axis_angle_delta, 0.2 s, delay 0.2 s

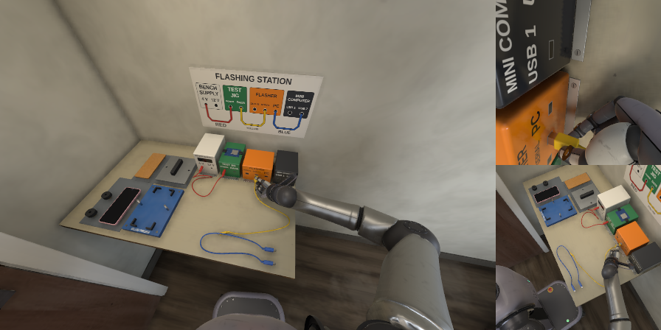R 560 -10 45, 76 65 -3, -1 -2 -100, 1, tips 13 30 104, 14 49 105, 5 38 54, -8 36 48. Base. Camera 128 3 622, 67 4 -74, 5 -100 0

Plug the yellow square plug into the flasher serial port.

position: 1.9 -0.4 0.5; rotation: 0.78 0.63 -0.03 9.2; gripper: 0.0; thumb: 0.5 2.9 -1.5; index: 0.6 -3.0 -1.7; middle: 0.0 0.0 -0.1; ring: 0.0 0.0 0.0
base: 0.0 0.0 0.0
